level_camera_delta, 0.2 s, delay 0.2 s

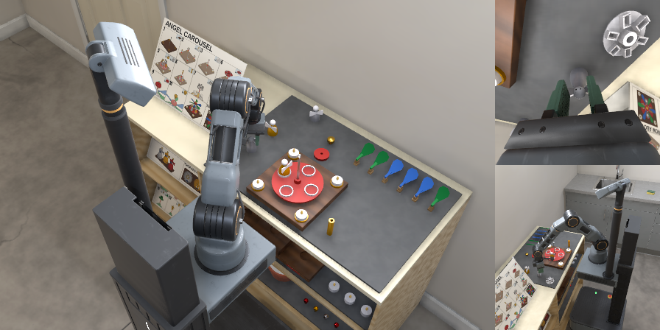R -18 1347 1274, 1 100 -1, -100 1 5, 31. Base. Camera 1421, -2 76 65, 100 2 0

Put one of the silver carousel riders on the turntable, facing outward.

R500504500500500500484 B500500500
